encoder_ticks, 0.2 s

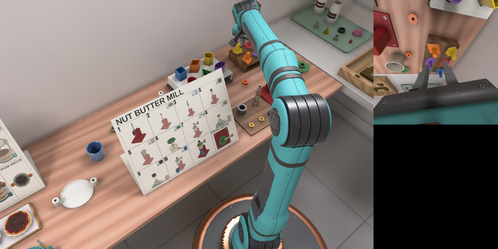R joints 40 2 100 -17 58 43, 552 -490 163, 10 -42 -90, 97 24 0, 34. Base. Camera -11 463 1006, 42 -43 -80, -72 -70 0
2507,2069,3183,1852,2712,2532,34,0,0,2048

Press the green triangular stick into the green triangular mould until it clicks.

2585,2089,3171,1946,2651,2288,34,0,0,2048
